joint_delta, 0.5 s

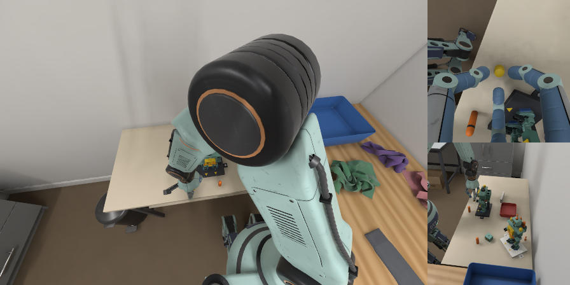R joints -49 28 127 -19 21 66, 222 295 39, -1 0 -100, 100 1 -1, 30, tips 0 -23 147, 20 12 147, -20 11 146. Torso joints 251. Base. Camera 43 206 705, 53 -3 -85, -6 -100 0

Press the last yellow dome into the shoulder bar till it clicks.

R501524501460475540500t500500500i500500500m501500500
